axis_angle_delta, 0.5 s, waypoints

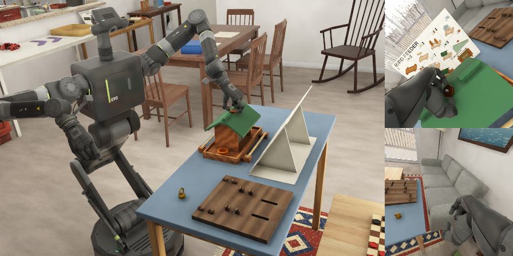R 428 -347 250, 22 35 -91, 92 -38 8, 11, tips 18 29 107, 18 65 108, 7 44 74, -10 40 66, -21 39 60. L 461 339 171, 1 0 -100, -100 -10 -1, 23, tips 17 -20 107, 17 -72 108, 6 -44 64, -10 -42 57, -22 -41 52. Base. Camera 1417 -860 860, -64 62 -44, 72 69 -8

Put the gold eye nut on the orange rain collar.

right position: 0.0 0.0 0.0; rotation: 0.58 -0.82 -0.03 0.1; gripper: 1.1; thumb: 0.0 0.0 0.0; index: 0.0 0.0 0.1; middle: 0.0 0.0 0.0; ring: 0.0 0.0 0.0; little: 0.0 0.0 0.0
left position: 0.1 -1.4 2.9; gripper: 2.4; thumb: -0.1 0.1 0.0; index: 0.0 -0.2 -0.1; middle: 0.0 0.1 1.0; ring: 0.0 0.2 0.7; little: 0.1 0.1 0.7
base: 0.0 0.0 0.0
